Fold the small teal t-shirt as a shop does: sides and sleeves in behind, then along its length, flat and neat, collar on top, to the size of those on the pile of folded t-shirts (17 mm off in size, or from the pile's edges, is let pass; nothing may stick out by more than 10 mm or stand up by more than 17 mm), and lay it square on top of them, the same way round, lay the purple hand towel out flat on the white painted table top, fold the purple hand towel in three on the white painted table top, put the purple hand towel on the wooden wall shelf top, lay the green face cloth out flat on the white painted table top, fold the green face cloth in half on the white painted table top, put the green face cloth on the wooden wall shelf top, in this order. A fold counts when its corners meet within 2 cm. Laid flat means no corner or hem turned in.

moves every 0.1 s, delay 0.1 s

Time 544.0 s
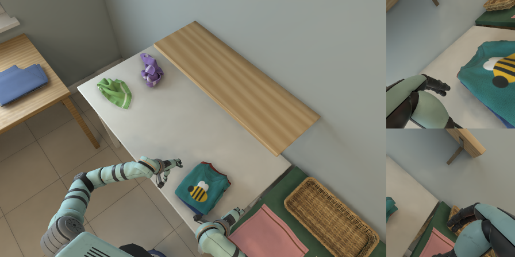C559 R534764303513598517581479555050t513508604i517571605m503570605e559750232 L475787357507599492429499430081t532500605i519404602m504405605e385768338

Lt527424464i503478483m500472487
Lt496434463m500477485
Lt482459476
Lt484482489i501495494m500493493
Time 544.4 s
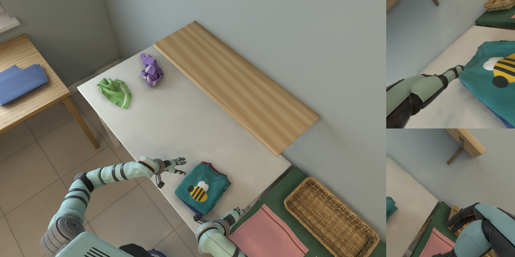C559 R534764303513598517581479555050t513508604i517571605m503570605e559750232 L475787357507599492429499430028t557420566i521385588m503374589e385768338

Lt490493497
Rt501501500i500501500 Li501495494
Rt518510500i501510499m500506501
Rt539529492i502522495m500522500
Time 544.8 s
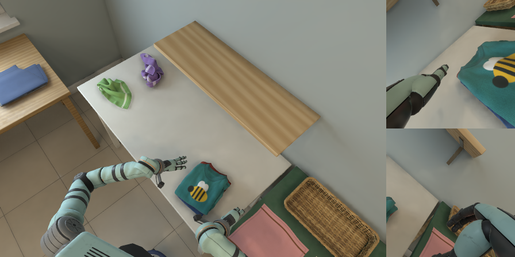C559 R534764303513598517581479555050t517510605i518573605m503572606e559750232 L475787357507599492429499430024t547413563i522383586m503371585e385768338

Rt545549478i504537486m500542492
Rt527560465i504538479m500545485
Rt499555463i503524485m500532484
Rt486535476m500516489
